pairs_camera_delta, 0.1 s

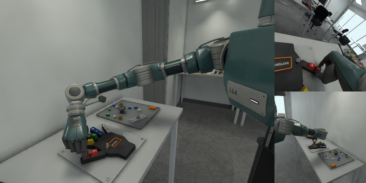R -192 224 487, 6 97 25, 28 22 -93, 3, tips 15 35 123, 16 61 125, 7 45 63, -10 43 56, -22 42 51. Base. Camera 407, -3 -95 -31

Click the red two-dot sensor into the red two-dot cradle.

position x=+0 y=+1 z=+0 rotation rx=+0.1 ry=+0.0 rz=+0.2 grip=+1 thumb thumb_x=+0 thumb_y=-2 thumb_z=+0 index index_x=+0 index_y=+1 index_z=+0 middle middle_x=+0 middle_y=+0 middle_z=+0 ring ring_x=+0 ring_y=+0 ring_z=+0 little little_x=+0 little_y=-1 little_z=+0 | base forward=+0 left=+0 turn_left=+0.0
